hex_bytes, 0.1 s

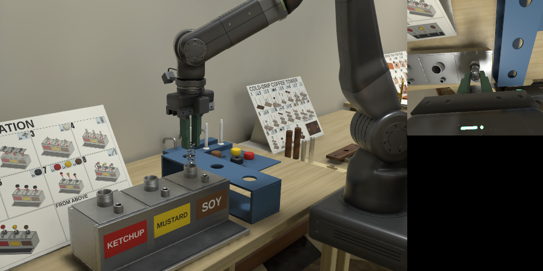R -27 300 983, 0 100 0, 70 0 71, 22. Base. Camera 503, 0 28 96, 100 -1 0

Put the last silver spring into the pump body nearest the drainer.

7FF802868800800800D69800800800
